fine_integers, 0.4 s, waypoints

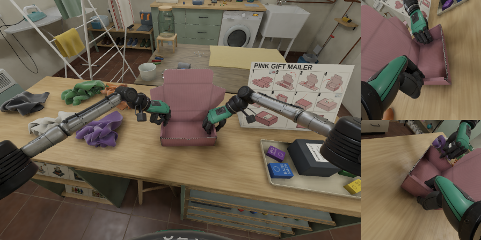R 530 -153 20, 0 1 -100, -7 100 1, 3, tips 16 45 122, 20 63 124, 4 63 123, -12 63 120, -28 63 109. L 529 73 72, 2 -3 -100, -44 90 -4, 0, tips 21 -44 81, 17 -50 125, 6 -44 75, -10 -40 66, -23 -39 60. Base. Head 0 46. Camera 92 0 572, 68 0 -73, 0 -100 0
52959,-15272,2018,1054,-31360,-99,325,1566,4486,12178,2042,6341,12440,402,6282,12284,-1218,6251,12008,-2759,6292,10910,52929,7338,7196,-7020,30530,-574,0,2112,-4379,8056,1691,-5020,12517,589,-4365,7462,-983,-4032,6616,-2252,-3858,5971,0,0,0,7,7980

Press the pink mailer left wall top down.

53013,-15348,1938,1016,-31384,-82,0,1665,6795,10972,1984,4825,11859,466,5051,11621,-1178,5803,11841,-2762,6274,10907,53017,7436,8362,-7032,30521,-546,0,2106,-4370,8049,1683,-4731,12412,591,-4363,7450,-976,-4030,6657,-2255,-3864,6036,-2,1,-3,28,7974
